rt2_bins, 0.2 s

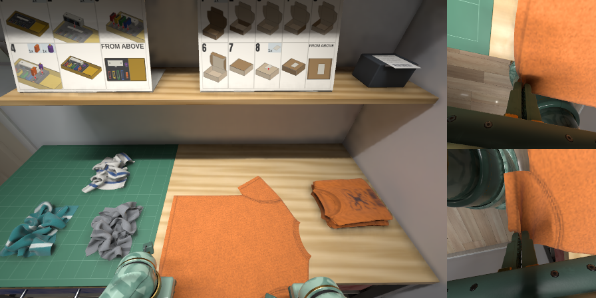R 175 -183 822, -1 0 -100, 100 1 -1, 4. L 223 175 815, 0 -1 -100, -1 -100 1, 4. Base. Head 0 43. Camera 122 0 1468, 73 0 -68, 0 -100 0

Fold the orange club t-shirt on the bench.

0 128 128 128 128 128 128 244 127 128 128 128 129 128 244 128 128 128 128 128
